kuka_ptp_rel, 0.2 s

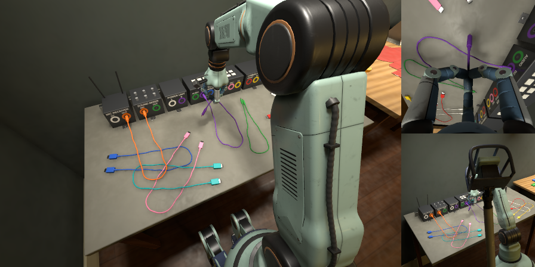R joints 10 19 84 2 66 9, 509 -87 137, 0 -1 -100, 95 -32 0, 1, tips 0 -8 133, 8 5 134, -8 5 134. Torso joints 166. Base. Camera 48 180 589, 56 -25 -79, -41 -91 0

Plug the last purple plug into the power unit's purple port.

PTP_REL {A1 -3.42, A2 0.36, A3 0.38, A4 -0.38, A5 -0.98, A6 2.06}
GRIP(0.0)
